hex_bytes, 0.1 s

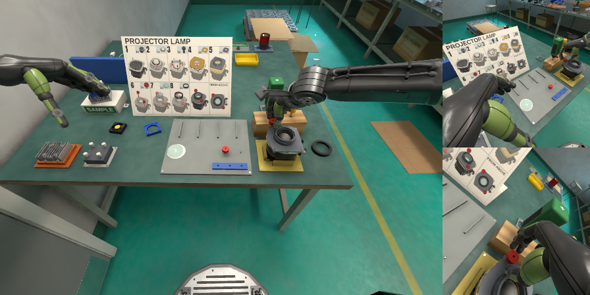R 172 432 466, 1 100 0, -8 0 100, 29, tips 15 24 124, 24 69 125, 6 69 125, -10 41 66, -21 39 59. L -298 267 337, 54 82 -21, -35 -1 -94, 96, tips 15 12 123, 21 -106 124, 4 -106 125, -13 -107 122, -28 -104 102. Base. Head -1 51. Camera 554, 0 78 63, 100 0 0

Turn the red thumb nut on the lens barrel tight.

800800800801800858C86800800800800800800800800800800800800800800800800800800800800800000800800800800800800800800800800800800800800800800800800800800
